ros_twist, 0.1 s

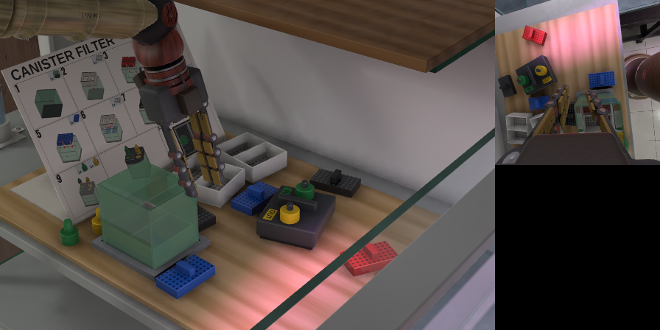R 567 92 1018, 17 -18 -97, -98 -13 -15, 36. Base. Camera -44 -833 1681, 53 69 -50, 79 -61 0

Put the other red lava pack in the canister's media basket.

twist: {linear: {x: 0.155, y: -0.167, z: -0.062}, angular: {x: 0.21, y: -0.44, z: -0.28}}
gripper: {position: 0.036}
cmd_vel: {linear: {x: 0.000, y: 0.000}, angular: {z: 0.00}}
